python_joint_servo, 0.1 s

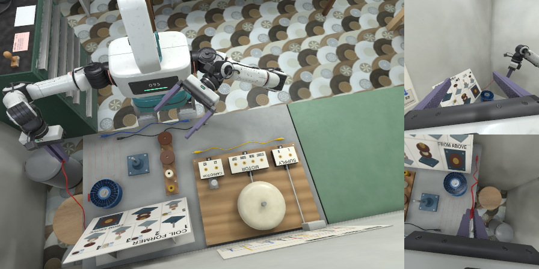R joints 104 81 -65 115 -80 110 36, 385 -398 212, 29 0 -96, 0 -100 0, 10. L joints 87 62 -39 138 80 -50 -134, 396 58 412, 62 -78 -9, -78 -63 8, 128. Torso joints 288. Base. Camera 738 90 1135, -36 7 -93, 18 98 1
right.servo_j([1.812, 1.414, -1.126, 2.003, -1.402, 1.928, 0.622])
right.gripper.move(0.010)
left.servo_j([1.515, 1.078, -0.674, 2.415, 1.392, -0.869, -2.345])
left.gripper.move(0.128)
torso.move(0.288)
base.move(0.000, 0.000, 0.000)

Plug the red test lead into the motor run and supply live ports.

right.servo_j([1.873, 1.407, -1.176, 1.990, -1.403, 1.918, 0.616])
right.gripper.move(0.000)
left.servo_j([1.511, 1.081, -0.674, 2.417, 1.390, -0.866, -2.345])
torso.move(0.289)
